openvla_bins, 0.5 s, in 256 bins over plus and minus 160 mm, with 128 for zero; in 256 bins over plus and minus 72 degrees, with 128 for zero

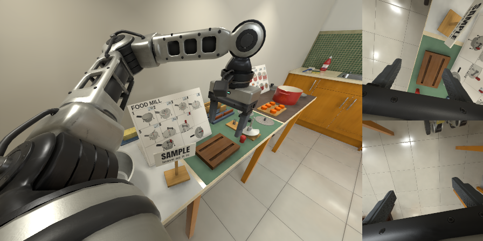R 394 152 -96, 0 83 56, -67 -42 61, 110. L 128 13 358, 0 83 56, -62 -44 65, 80. Base. Head 48 34. Camera 505, 0 -83 -56

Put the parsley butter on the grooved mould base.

128 128 128 128 128 128 255 51 132 178 128 130 129 185 128 128 128 128 128
